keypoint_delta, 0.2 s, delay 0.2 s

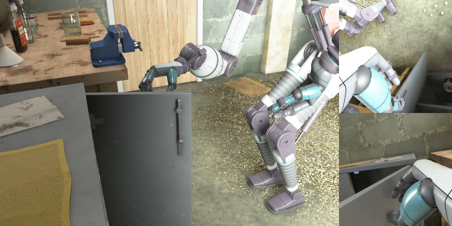R -60 457 961, -17 61 -77, -92 -39 -11, 28, tips 22 34 153, 30 82 154, 6 83 154. L 282 413 761, -88 47 -8, -31 -69 -65, 28, tips 21 -34 153, 30 -82 155, 6 -82 155. Camera 1286, -2 48 88, 100 4 0

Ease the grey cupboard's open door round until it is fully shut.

R501503457504499498496495497t500500500i500500500m500500500 L445529485498490489490488506t500500500i500500500m500500500
